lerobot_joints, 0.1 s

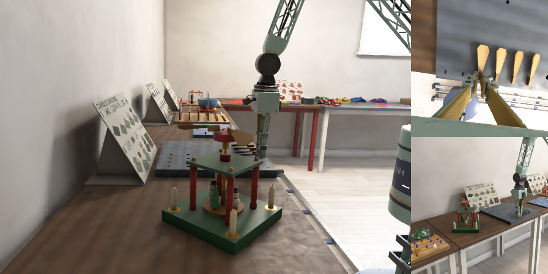R joints 10 39 123 -6 17 -6, 649 -118 59, 0 -3 -100, 3 -100 3, 7. Torso joints 149. Camera 917 1035 381, -4 -97 -22, -100 3 3
{"j1.pos": 9.8, "j2.pos": 39.1, "j3.pos": 123.5, "j4.pos": -6.2, "j5.pos": 17.3, "j6.pos": -5.8, "grip.pos": 4, "t1.pos": 148.5}

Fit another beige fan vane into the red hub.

{"j1.pos": 9.5, "j2.pos": 37.1, "j3.pos": 123.5, "j4.pos": -5.7, "j5.pos": 18.9, "j6.pos": -4.5, "grip.pos": 0, "t1.pos": 148.7}
